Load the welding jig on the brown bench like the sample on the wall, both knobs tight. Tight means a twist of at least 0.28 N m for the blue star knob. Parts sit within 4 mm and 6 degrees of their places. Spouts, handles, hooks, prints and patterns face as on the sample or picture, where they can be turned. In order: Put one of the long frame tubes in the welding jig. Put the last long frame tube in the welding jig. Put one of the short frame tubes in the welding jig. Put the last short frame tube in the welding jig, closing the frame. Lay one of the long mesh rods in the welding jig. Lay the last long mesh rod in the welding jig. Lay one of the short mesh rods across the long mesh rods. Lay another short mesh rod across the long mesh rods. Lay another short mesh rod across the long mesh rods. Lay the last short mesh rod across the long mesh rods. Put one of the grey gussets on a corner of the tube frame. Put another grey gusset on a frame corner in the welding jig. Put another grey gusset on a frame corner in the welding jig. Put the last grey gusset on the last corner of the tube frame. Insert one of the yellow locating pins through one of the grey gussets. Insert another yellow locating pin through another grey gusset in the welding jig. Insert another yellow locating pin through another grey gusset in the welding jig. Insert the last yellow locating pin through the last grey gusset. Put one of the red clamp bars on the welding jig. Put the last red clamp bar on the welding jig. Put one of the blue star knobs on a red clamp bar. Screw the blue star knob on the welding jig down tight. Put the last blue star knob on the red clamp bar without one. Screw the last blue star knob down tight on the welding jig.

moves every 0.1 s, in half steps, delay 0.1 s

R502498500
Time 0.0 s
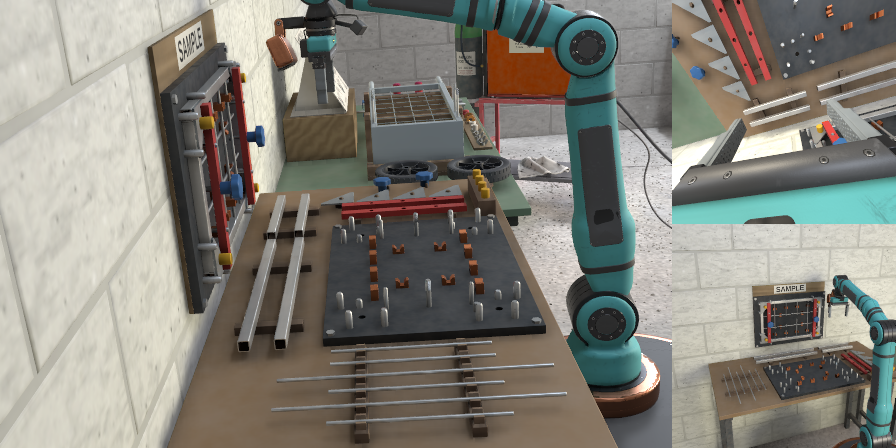C521 R487590688500600500489500401110

E510490
E535466
E567436
E592412
E597407
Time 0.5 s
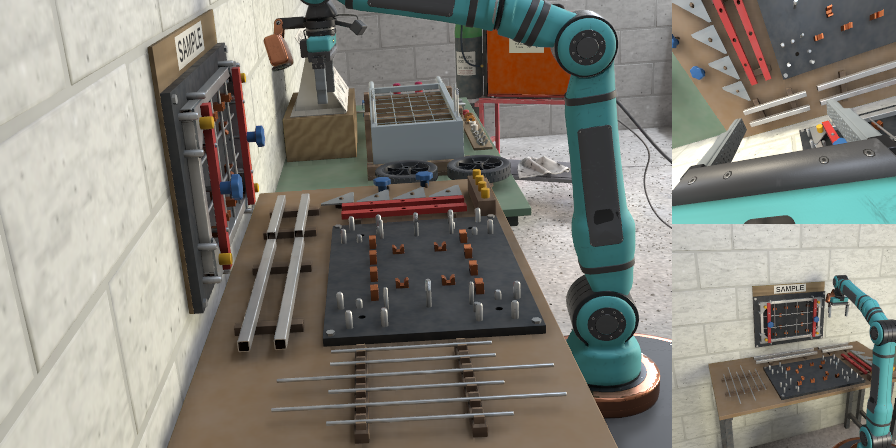C521 R487590688500600500489500401110

E579424
hold
hold
hold
hold
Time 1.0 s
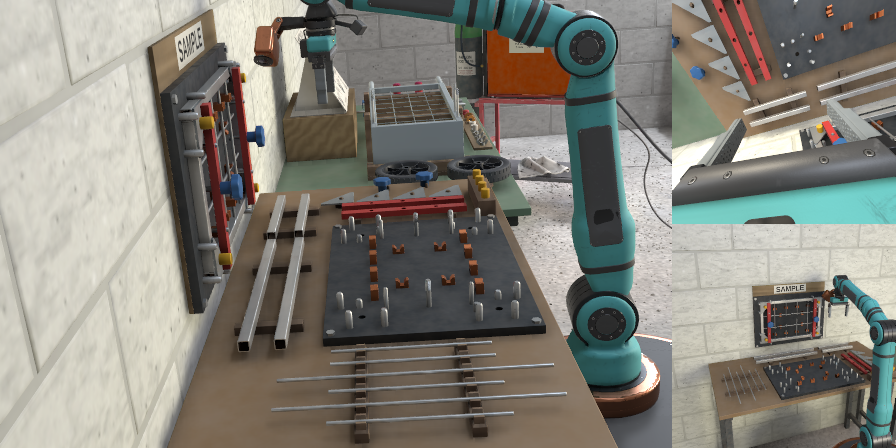C521 R487590688500600500489500401110

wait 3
E494498
E471491
E438481
E404470
E383464
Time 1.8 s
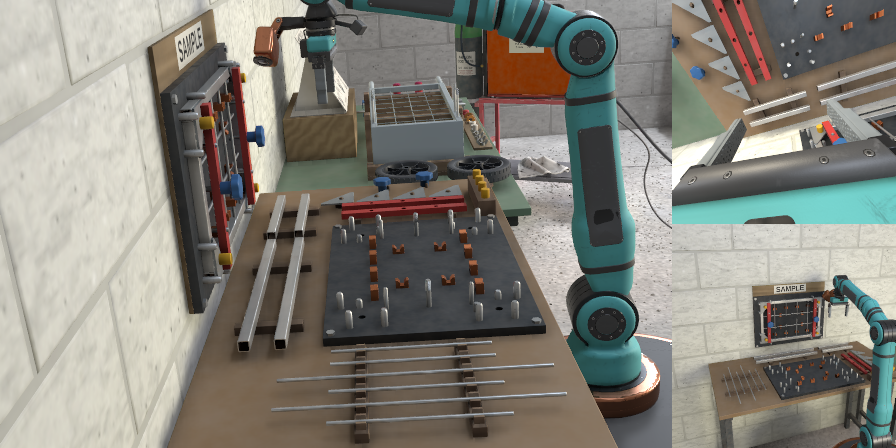C521 R487590688500600500489500401110

E380463
E398469
E432479
hold
hold
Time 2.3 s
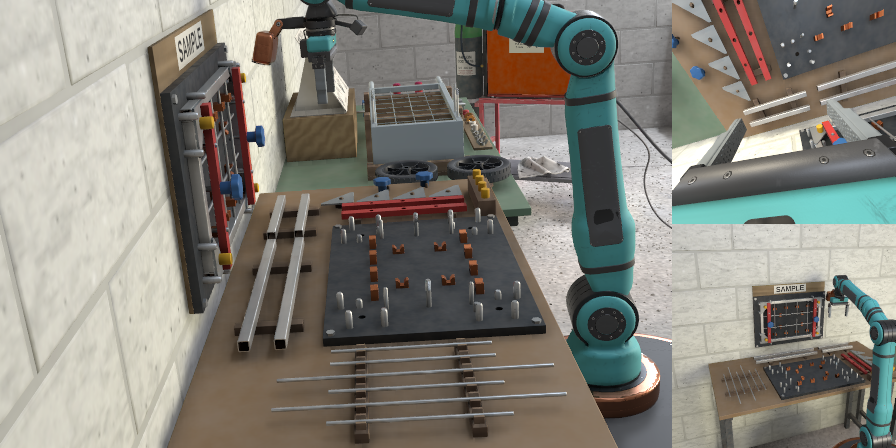C521 R487590688500600500489500401110

hold
hold
hold
hold
R505506487500506500460
R507514473500514500460
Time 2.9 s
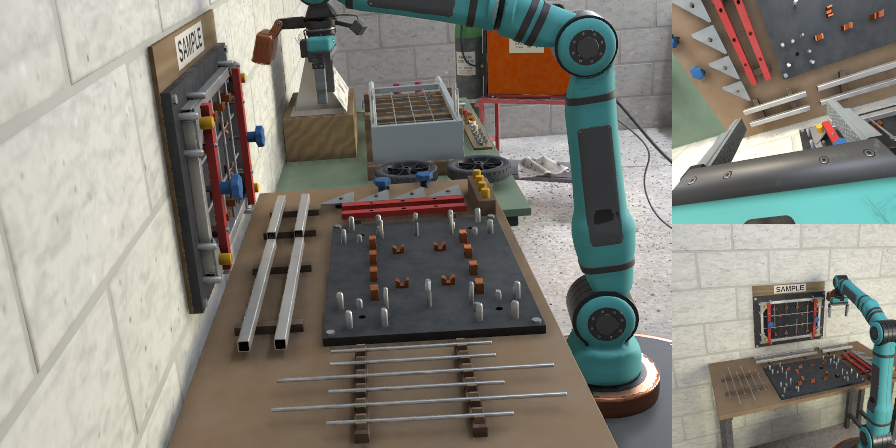C521 R487590688500600500489500401109

R512530448500526500460
R516542427500536500464
R519554411500544500500
R518560401500548500500
R516562399500550500500
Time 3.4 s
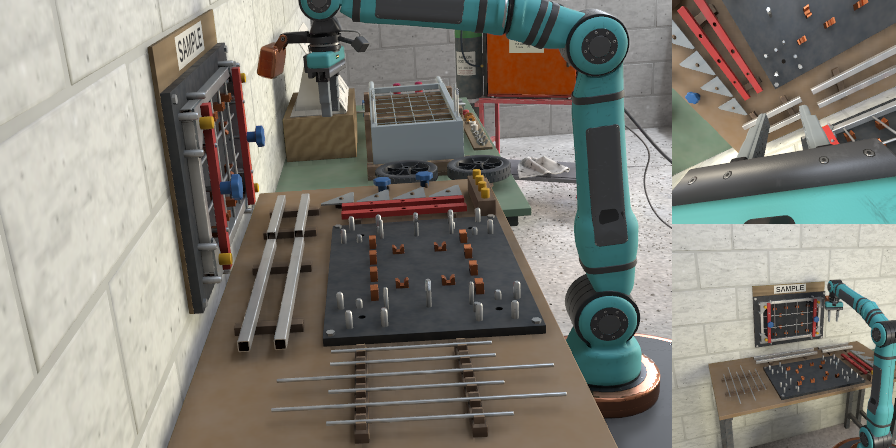C521 R490598675500600500468500405042

R513562399501552502500
R510562398498552501500
R507562398498552501500
R505562399498552501500
R500562399500552500500
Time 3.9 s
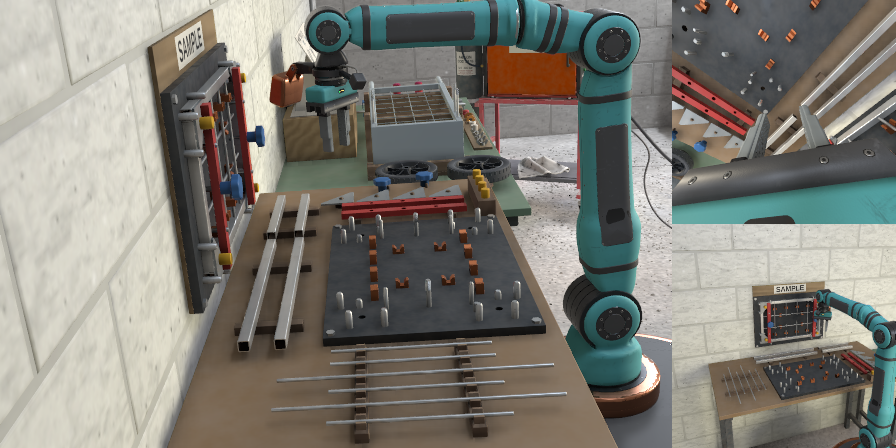C521 R492611654500600500436500423042

R495562399500552500500
R489562398500550500500
R482562399500550500500
R476562399499550502500
R462562400497552501500
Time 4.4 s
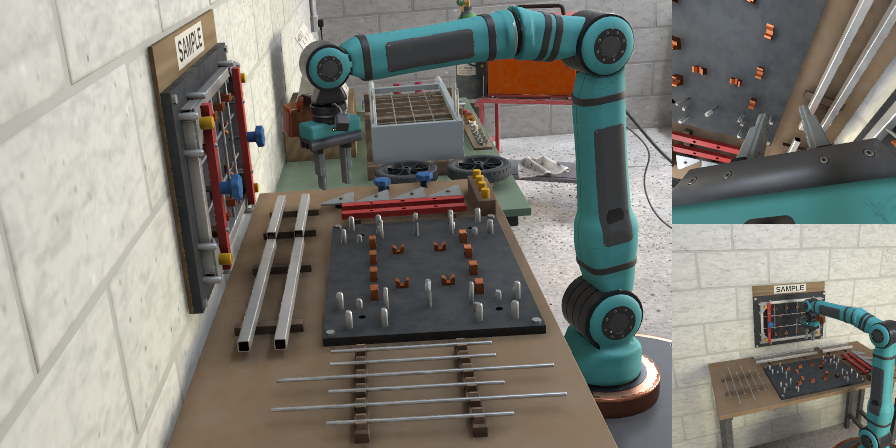C521 R489625633500600501413501451042

R450562400497552501500
R430562403498550499500
R417564407500548500500
R413568414500544500500
R418574426500538500500
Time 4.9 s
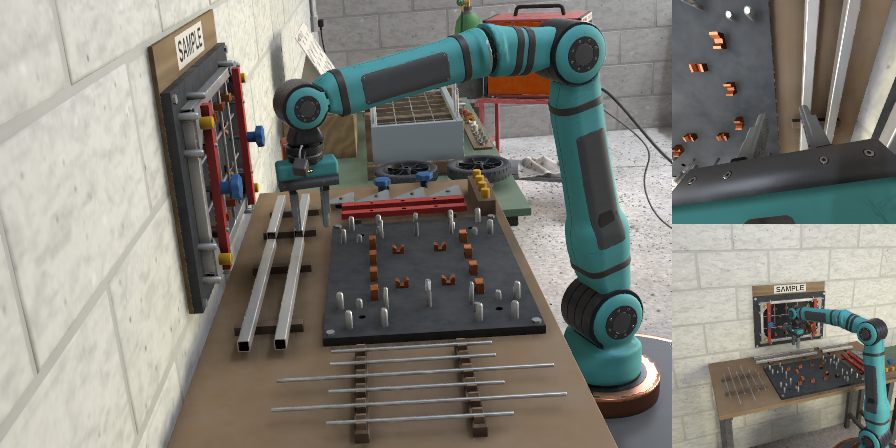C521 R476638613500600501401500485042

R442576447498528500500
R464572470498518502500
R484552488498508502500
R496528496
R500512500
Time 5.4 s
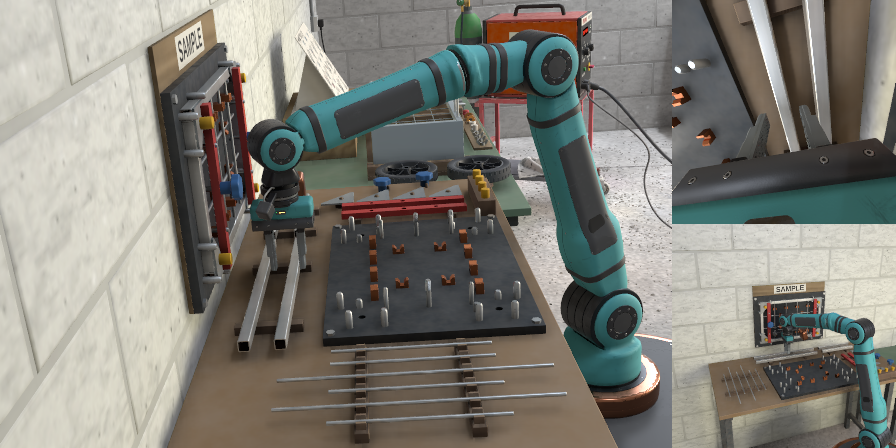C521 R466652604500600500400500502042

hold
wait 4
R502494502
R504494504
hold
hold
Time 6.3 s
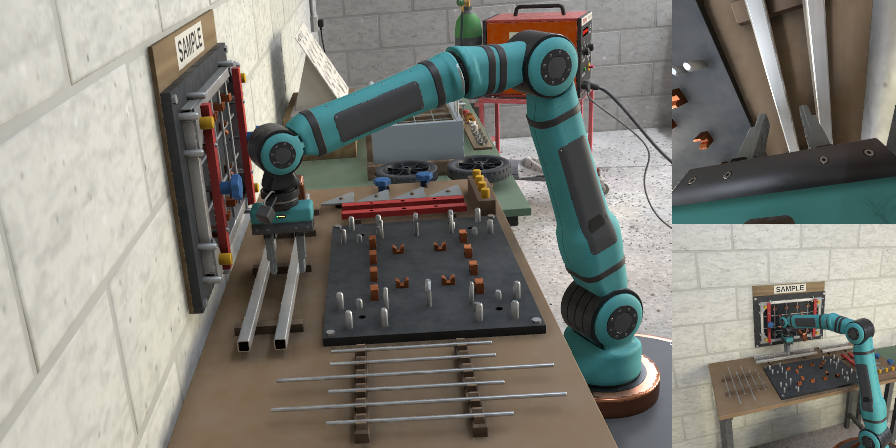C521 R466653604500600500400500502042

hold
hold
R502510506
R502524508
R502542510
R502550506
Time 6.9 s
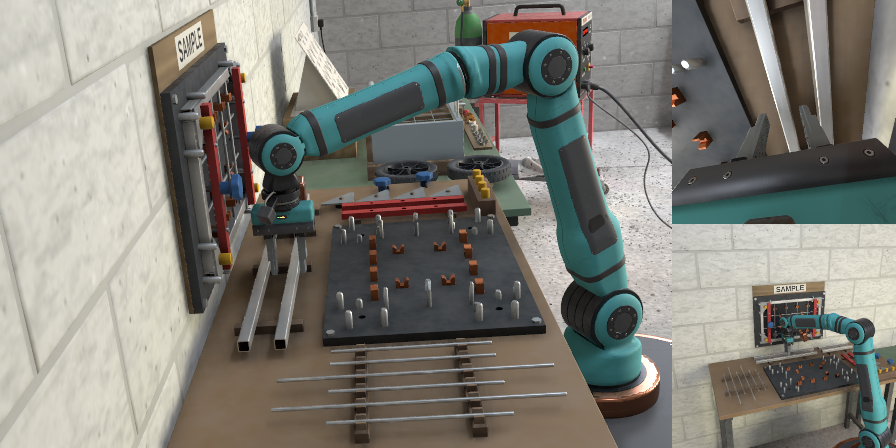C521 R466655605500600500400500502042

R502542504
R502528502
R502512502
hold
hold
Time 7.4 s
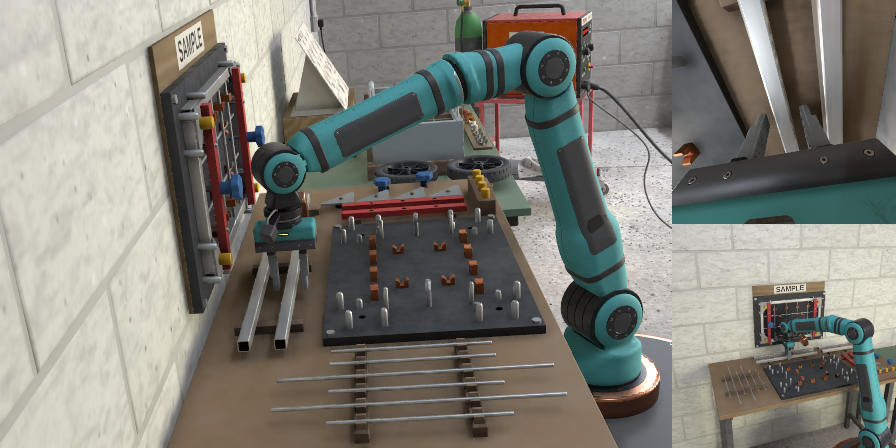C521 R466663605500600500400500502042

hold
R502496502500500500460
R502496502500500500460
R502496502500500500460
R502498502500500500479
hold
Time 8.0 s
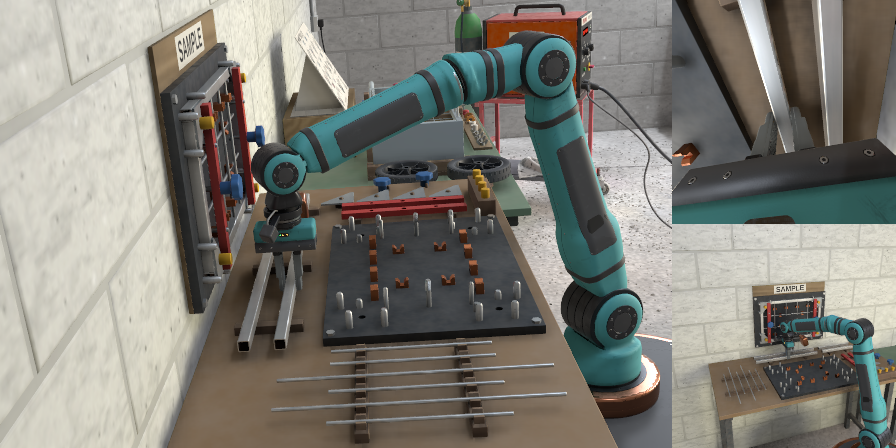C521 R466663605500600500400500501020

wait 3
R502482502
R506464504
R524436514
R548422529
R579428549
R601448562
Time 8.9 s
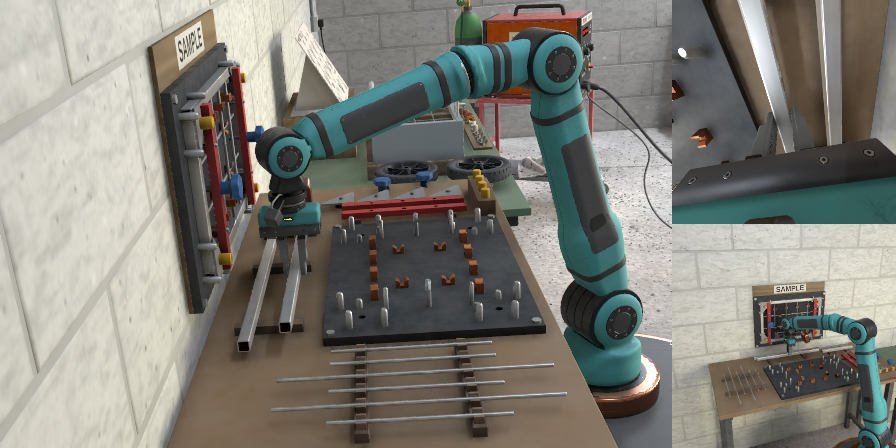C521 R471654608500600500400500502020

R611472568
R611488566
R591504555
R567512541
R538516523
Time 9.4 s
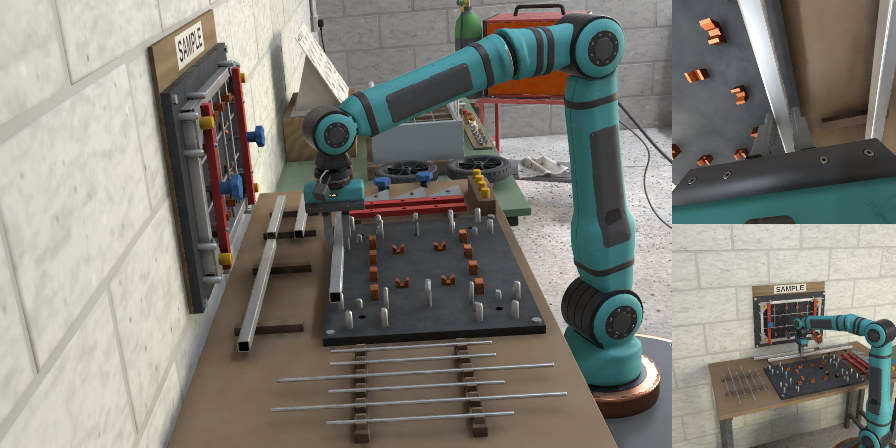C521 R491651620500600500400500502020

R518510512
R506504504
hold
hold
hold
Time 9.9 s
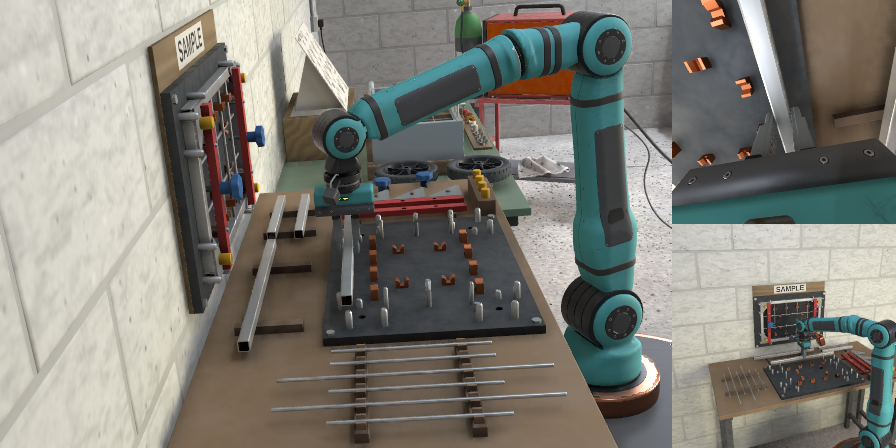C521 R494654622500600500400500502020

R504502502
R504512500
R504524500
R502532500
R502534502
R502534502
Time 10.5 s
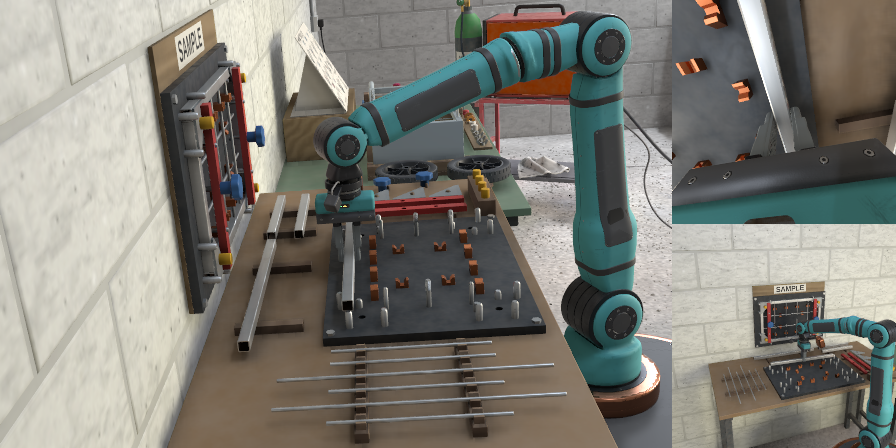C521 R494658622500600499400500502020

R502526502
R502516500
hold
hold
hold
